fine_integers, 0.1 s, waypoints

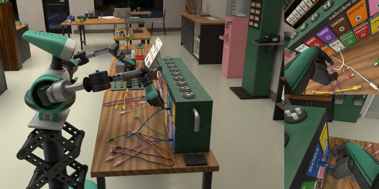R 649 -138 227, 56 9 -82, -11 -98 -19, 14, tips 15 26 124, 15 68 125, 7 43 71, -10 40 65, -22 40 57. L 476 328 262, 0 -1 -100, -99 -17 0, 13, tips 15 -27 124, 15 -67 126, 6 -43 74, -10 -41 66, -22 -40 59. Base. Camera 457 -1656 875, 5 93 -36, 100 -6 -2
64943,-13832,22700,-28560,2441,-8610,1431,1537,2619,12444,1491,6801,12512,666,4300,7123,-1018,4018,6476,-2175,3968,5731,47615,32763,26197,23966,-20236,95,1345,1513,-2655,12395,1491,-6670,12584,643,-4330,7393,-983,-4069,6603,-2174,-3957,5900,0,0,0

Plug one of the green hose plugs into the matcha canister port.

62946,-13720,23700,-28517,2184,-8447,1374,1548,2590,12459,1467,6699,12524,664,4315,7258,-1023,4016,6552,-2156,3956,5890,47569,32721,26125,24011,-20164,100,1434,1505,-2668,12395,1442,-6737,12501,634,-4350,7353,-984,-4072,6617,-2126,-3973,5860,25,-5,7
